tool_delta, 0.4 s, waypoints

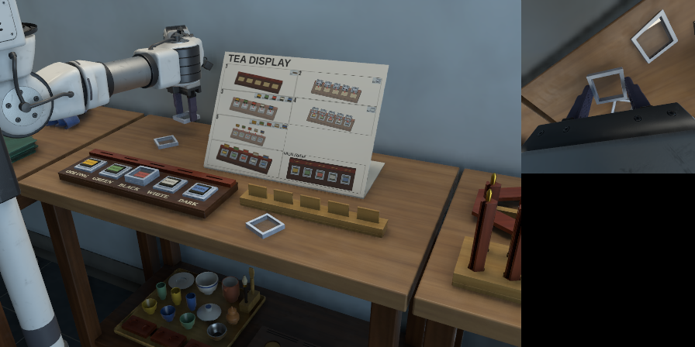R -241 518 1401, 1 100 1, 69 0 -72, 57. Base. Camera 1377, -2 46 89, 100 4 0

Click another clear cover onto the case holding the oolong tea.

R348517477500499484488 B500500500
